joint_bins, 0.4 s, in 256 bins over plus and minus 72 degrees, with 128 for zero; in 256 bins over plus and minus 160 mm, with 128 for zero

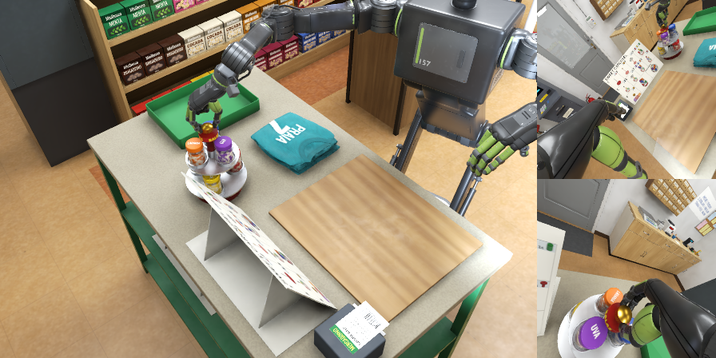R joints 88 51 -75 72 -129 87 -115, 617 -438 1063, 1 1 -100, 67 -74 0, 23, tips 9 28 123, 24 67 125, 6 67 124, -10 40 62, -21 39 56. L joints 95 61 -57 99 99 -90 1, 466 271 1202, -1 0 -100, -77 64 1, 96, tips 15 12 123, 21 -106 124, 4 -106 125, -13 -107 122, -28 -104 102. Torso joints 439. Base. Camera 1328 368 1955, -53 -44 -73, -60 80 -6

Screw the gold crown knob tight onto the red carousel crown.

128 130 128 130 131 123 121 28 122 119 130 129 134 129 128 132 129 128 128 130 127 128 128 128 128 128 128 128 128 128 255 128 128 128 128 128 128 128 128 128 128 128 128 128 128 128 128 128 128 128
